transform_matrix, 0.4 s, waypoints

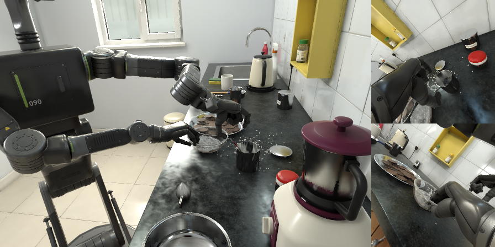R 323 404 960, 11 57 -82, 15 80 58, 0, tips 16 41 124, 22 54 125, 5 56 125, -11 62 122, -27 52 109. L 503 457 1055, 8 24 -97, -22 -94 -25, 39, tips 15 -10 116, 15 -84 116, 6 -43 74, -10 -40 66, -21 -39 59. Camera 980 -40 1410, -76 50 -42, 57 82 -6
right matrix: -0.984 0.145 0.106 0.323 0.180 0.804 0.566 0.404 -0.003 0.576 -0.817 0.960; gripper: 0.000; thumb: 0.016 0.041 0.124; index: 0.022 0.054 0.125; middle: 0.005 0.056 0.125; ring: -0.011 0.062 0.122; little: -0.027 0.052 0.109
left matrix: 0.973 -0.215 0.079 0.503 -0.228 -0.945 0.235 0.457 0.024 -0.247 -0.969 1.055; gripper: 0.039; thumb: 0.015 -0.010 0.116; index: 0.015 -0.084 0.116; middle: 0.006 -0.043 0.074; ring: -0.010 -0.040 0.066; little: -0.021 -0.039 0.059

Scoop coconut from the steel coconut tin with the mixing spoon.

right matrix: -0.983 0.153 0.100 0.323 0.183 0.810 0.558 0.404 0.005 0.567 -0.824 0.960; thumb: 0.022 0.064 0.114; index: 0.019 0.032 0.114; middle: 0.005 0.051 0.123; ring: -0.011 0.059 0.121; little: -0.028 0.053 0.109
left matrix: 0.924 -0.366 0.115 0.484 -0.383 -0.898 0.218 0.469 0.023 -0.245 -0.969 1.103; thumb: 0.014 -0.010 0.115; middle: 0.006 -0.044 0.074
